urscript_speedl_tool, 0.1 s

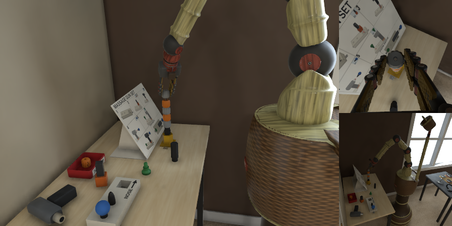R -30 323 1164, -15 83 53, 96 -1 28, 38. Base. Camera 1370, -1 35 94, 100 4 0

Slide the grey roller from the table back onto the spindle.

speedl(in_tool([-0.022, 0.000, 0.029, -0.01, -0.03, 0.00]), a=5)
rq_move(198)
set_base([0.000, 0.000, 0.00])
